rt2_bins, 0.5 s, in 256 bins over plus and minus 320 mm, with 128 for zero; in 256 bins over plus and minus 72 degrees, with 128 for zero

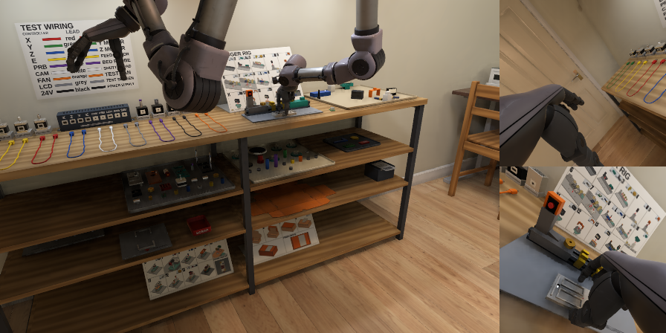R 436 -431 882, 0 -2 -100, 80 -60 2, 31, tips 14 15 124, 23 77 126, 5 45 63, -12 43 56, -28 41 51. L 472 334 1141, 12 23 -97, -62 -74 -25, 96, tips 15 12 123, 26 -105 124, 5 -106 125, -16 -106 122, -40 -102 103. Base. Camera -396 752 1236, 61 -69 -39, -76 -65 -5

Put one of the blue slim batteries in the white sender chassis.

0 121 124 146 131 128 129 166 128 128 128 128 128 128 128 128 132 128 127 131 128 127 131 128 128 128 128 128 128 0 128 128 128 128 128 128 128 128 128 128 128 128 128 128 128 128 128 128
